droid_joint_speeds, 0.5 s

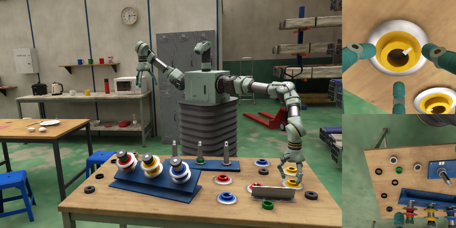R joints -28 133 56 111 -85 111 107, 373 -256 463, 0 0 -100, 0 100 0, 142, tips 0 -82 147, 71 41 147, -71 41 147. L joints 71 89 -107 68 -93 67 -115, 271 713 42, 0 0 -100, 34 -94 0, 65, tips 0 40 146, 35 -21 146, -35 -20 146. Torso joints 440. Base. Camera 1517 1171 647, -68 -70 -21, -71 70 -5

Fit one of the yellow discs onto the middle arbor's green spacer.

[0.00, 0.00, 0.00, 0.00, 0.00, 0.00, 0.00, 0.00, 0.000, 0.000, 0.000, 0.000, 0.000, 0.000, 0.000, 0.000, 0.000, -0.09, -0.07, -0.04, -0.09, 0.15, -0.13, -0.02, 0.56, 0.000, -0.005, 0.000, -0.005, 0.005, 0.000, 0.005, 0.005, 0.000, 0.000, 0.000, 0.000, 0.000]
